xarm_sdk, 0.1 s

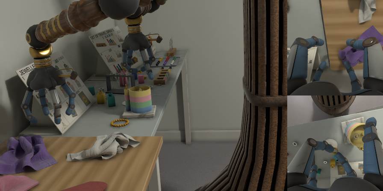R 443 -76 160, -1 -1 -100, 85 53 -1, 15, tips 0 -18 162, 126 0 173, 0 16 162, -121 0 174. L 706 348 123, 0 0 -100, -62 79 0, 104, tips 0 62 178, 62 0 179, 0 -62 179, -62 0 178. Base. Camera 173 1620 566, 14 -95 -29, -99 -12 -9
right.set_servo_cartesian([443.5, -76.1, 160.1, -179.5, 0.2, 121.9])
right.set_gripper_position(63)
right.move_thumb(0.0, -18.2, 162.2)
right.move_index(125.8, 0.1, 173.0)
right.move_middle(0.0, 15.9, 161.9)
right.move_ring(-121.0, 0.1, 174.4)
left.set_servo_cartesian([705.9, 348.2, 123.0, 180.0, 0.1, -141.8])
left.set_gripper_position(451)
left.move_thumb(0.0, 61.7, 178.5)
left.move_index(61.7, 0.1, 178.5)
left.move_middle(0.4, -61.6, 178.6)
left.move_ring(-61.5, -0.2, 178.4)
base.move(0.0, 0.0, 0.0)

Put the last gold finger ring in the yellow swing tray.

right.set_servo_cartesian([438.0, -15.5, 158.2, -180.0, -0.1, 117.7])
right.set_gripper_position(0)
right.move_thumb(0.0, -15.9, 160.4)
right.move_index(132.3, 0.1, 168.3)
right.move_middle(0.1, 12.4, 159.1)
right.move_ring(-121.6, 0.0, 174.2)
left.set_servo_cartesian([706.0, 348.7, 122.9, 180.0, 0.1, -141.8])
left.set_gripper_position(454)
left.move_thumb(0.0, 62.3, 178.5)
left.move_index(62.7, 0.0, 178.6)
left.move_middle(0.4, -62.0, 178.6)
left.move_ring(-61.6, -0.2, 178.4)
base.move(0.1, 0.0, 0.0)
